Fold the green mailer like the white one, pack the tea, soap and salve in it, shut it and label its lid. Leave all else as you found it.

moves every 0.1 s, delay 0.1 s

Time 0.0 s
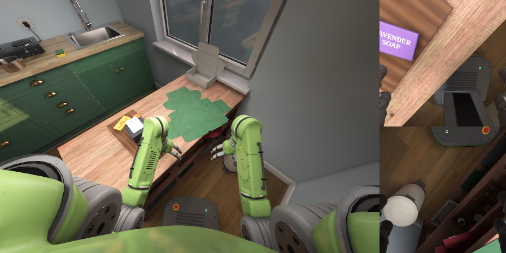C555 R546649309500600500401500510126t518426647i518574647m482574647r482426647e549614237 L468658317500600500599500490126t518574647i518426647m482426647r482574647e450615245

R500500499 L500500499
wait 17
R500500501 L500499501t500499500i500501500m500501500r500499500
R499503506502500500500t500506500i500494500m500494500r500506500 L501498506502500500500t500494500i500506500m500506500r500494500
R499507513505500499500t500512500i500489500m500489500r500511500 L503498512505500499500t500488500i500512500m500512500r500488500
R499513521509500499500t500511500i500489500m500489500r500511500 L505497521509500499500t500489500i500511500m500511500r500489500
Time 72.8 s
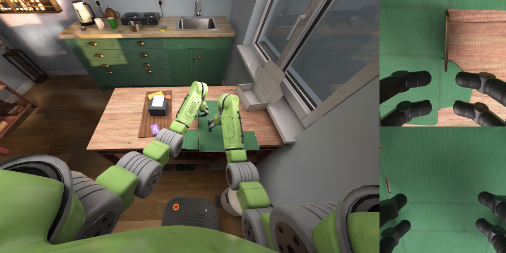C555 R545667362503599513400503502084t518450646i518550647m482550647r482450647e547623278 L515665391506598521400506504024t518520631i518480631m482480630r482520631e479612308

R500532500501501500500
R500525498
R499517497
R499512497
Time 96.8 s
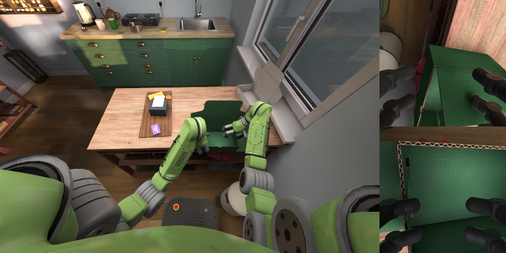C555 R562666350470595507405471492046t519470631i518532630m482532631r482468631e559623274 L516653332517595527485475596066t519541643i518459643m482459643r482542642e462632264

L501501504501517509500
R499512496498500504500 L501501504500517508500
Rt500497502 L502501504499517508500r500499501
L501501504499517509500
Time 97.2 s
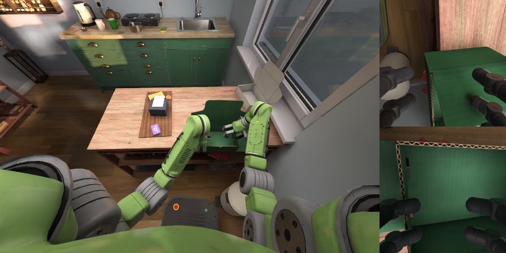C555 R562666350470595507405471492046t519470631i518532630m482532631r482468631e559623274 L515653333512596524509475596066t519541643i518459643m482459643r482542642e465629266

L501501505499518509500
L502501505499518508500
Rt500496502r500492504 L502502506499518508500
L501502506499518507500
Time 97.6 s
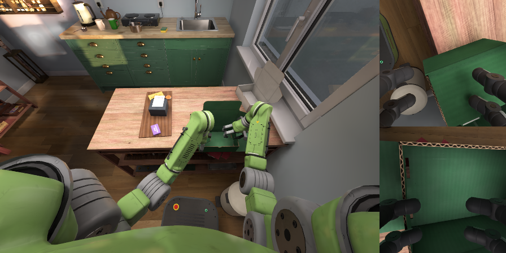C555 R561666350470595507405471492046t518470631i518532630m482532631r482468631e559623274 L515653335506598521537479590066t519541643i518459643m482459643r482540642e467625269

L501502506499518507500
L501503506499518507500
L501503507499518506500
L501504507500518505500
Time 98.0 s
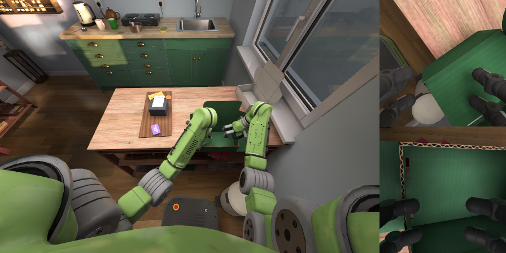C555 R561666350470595507405471492047t518469631i518532630m482532631r482468631e559623274 L515654338502598518561485577066t519541643i518459643m482459643r482541642e469622272

L500504508501518503500r500500501
L500505508501519502500
L500506509501519501500
L500507509502519501500
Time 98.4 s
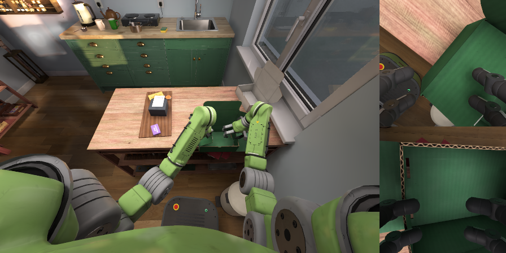C555 R561666350470595507405471492047t518469631i518532630m482532631r482468631e559623274 L515656341504598519581486557066t519541643i518459643m482459643r482541643e469622273

L500506509503518500500r500501500
L500506509503518499500
L500506509504518499500
L501506510506518498500
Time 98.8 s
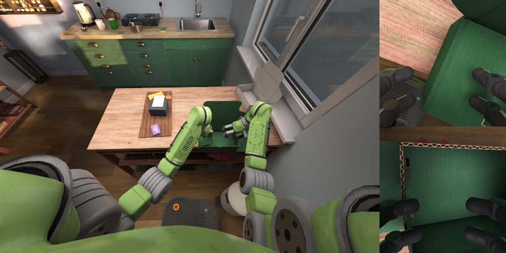C555 R561666350470595507405471492047t518469631i518532630m482532631r482468631e559623274 L516658345511597521593483532066t519541643i518459643m482459643r482541643e467624273

Rt500498502 L501507510506517497500
L500506510506516497500
L500506509505515497500
L500504506504511498500
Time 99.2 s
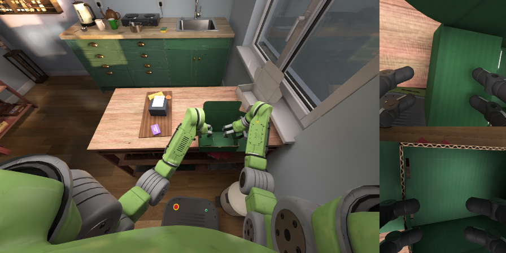C555 R561666350470595507405471492047t518469631i518532630m482532631r482468631e559623274 L516660349521594525597477507066t519541643i518459643m482459643r482542643e465626272

L500503504503506499500
Rt501497502
L501501501500501500500r500499500
Lr500498500
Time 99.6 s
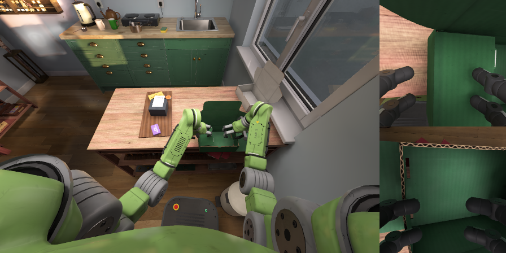C555 R561666350470595507405471492047t519469631i518532630m482532631r482468631e559623274 L516661350524594526597475500066t519541643i518459643m482459643r482542643e464627271

hold
hold
L499503500501499502500t500496496i500505494m500505494r500494494
L498506500502499504500t500495493i500505493m500505493r500494493
L498511500503500506500i500504493m500504493r500494493
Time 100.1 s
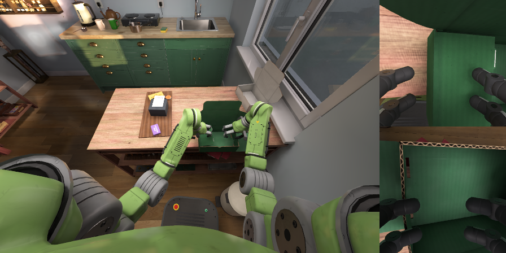C555 R561666350470595507405471492047t519469631i518532630m482532631r482468631e559623274 L516662350521594527597477501058t519537639i518464638m482464638r482538638e464627271

L497514500503500507500t500498496i500504493m500504493r500494493
Rt500498502 L498515499502499507500i500504495m500505495r500494495
L499515498501499507500t500499498i500505497m500505497r500494497
L499515498500500506500t500498497i500505499m500504499r500493500
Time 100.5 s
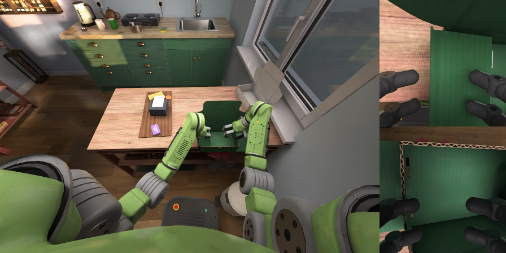C555 R561666350470595507405471492047t519469631i518532630m482532631r482468631e559623274 L515666350514594531599485501051t519535635i518468632m482468631r482534630e465628270

L499515497499501504500t500497496m500504499
L498513498498501503500t500496497i500506500m500506500r500493501
L498512498t500496499i500506500m500505500r500499501
Rt500497502 L498511498498500502500t500496500i500506500m500505500r500499500
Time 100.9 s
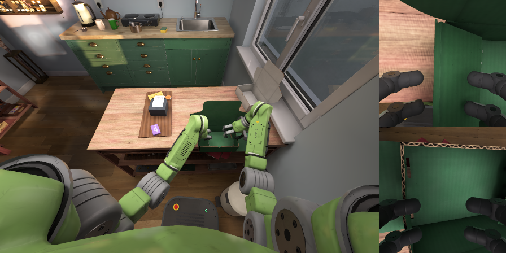C555 R561666350470595507405471492046t519470631i518532630m482532631r482468631e559623274 L514671349509595529599490501040t519531631i518475631m482475631r482532631e465628270

L499508498498500501500i500506500m500505500
L499507499498501501500t500494500i500506500m500505500r500499500
L499508499498501501500i500506500m500505500
L499508498498500501500t499500500i500506500m500505500
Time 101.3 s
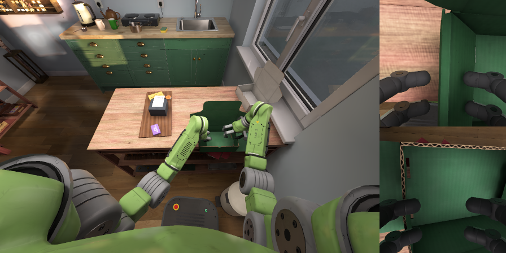C555 R561666350470595507405471492046t518470631i518532630m482532631r482468631e559623274 L514673348508596526600491501029t519527631i518482631m482480631r482532631e465629271

L499508498498500501500i500506500m500505500
Rt500496502 L500506499498500501500i500506500m500505500
L500505500498500501500i500506500m500505500
L500505500i500506500m500505500
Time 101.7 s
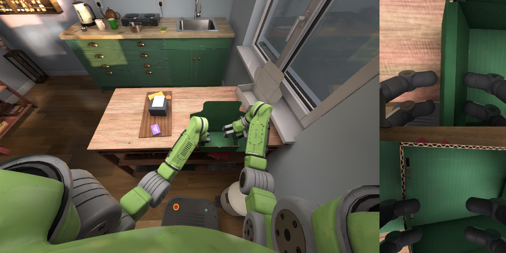C555 R561666350470595507405471492047t518469631i518532630m482532631r482468631e559623274 L514675347507597524600492501025t518529631i518488631m482485631r482532631e466629271

L500504500499500501500i500506500m500505500
Li500505500m500505500
L500501500i500501499m500505500
Lt501504502m500505500
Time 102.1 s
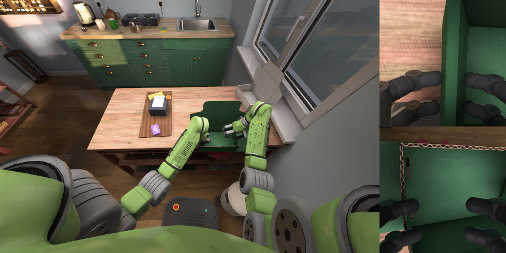C555 R561666350470595507405471492048t518468631i518532630m482532631r482468631e559623274 L514677347506597523600493501020t518529631i518493632m482492631r482532631e466629271

Rt501498502 Lt501498500i500510494m500508495r500490497
L501502500499500501500t500490497i500518488m500515488r500481492
Lt500484493i500523482m500521482r500474487
Lt500488495i500520485m500518486r500479490
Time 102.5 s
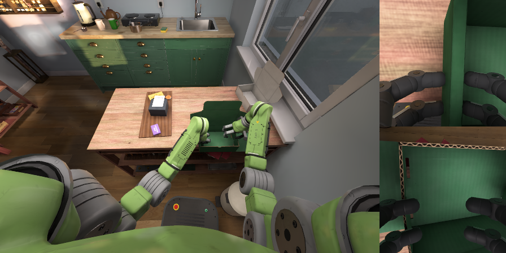C555 R562666350470595507405471492047t519469631i518532630m482532631r482468631e559623273 L513677347505597522600494501013t518526631i518497628m482496628r482526629e467629271

Li500519486
Lt500494498i500516489m500514490r500487495
L504500500499501500500
Rt500498502
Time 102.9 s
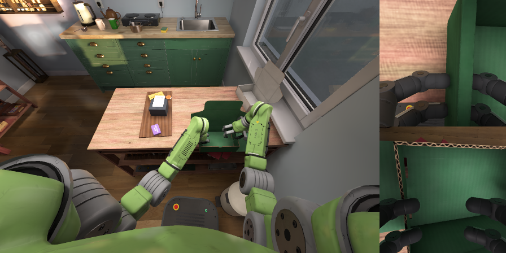C555 R562666350470595507405471492047t519469631i518532630m482532631r482468631e560623274 L513677347505597522600494501005t519521629i518500627m482499627r482521628e467629271

Lm500514489
L505499500
hold
Rt500497502
Rr500493504 L505499500499500499500
Rr500493503
